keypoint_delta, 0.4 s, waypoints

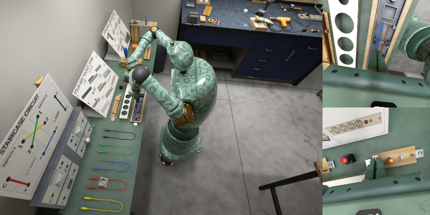R -250 1048 984, -37 93 3, 8 -1 100, 5. L -124 1027 748, 0 100 0, 100 0 -9, 2. Base. Camera 1085, 5 83 56, 100 -6 0

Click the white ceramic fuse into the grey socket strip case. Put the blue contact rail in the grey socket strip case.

R500501500501501504500501494 L500513498494500500503500499 B500500500
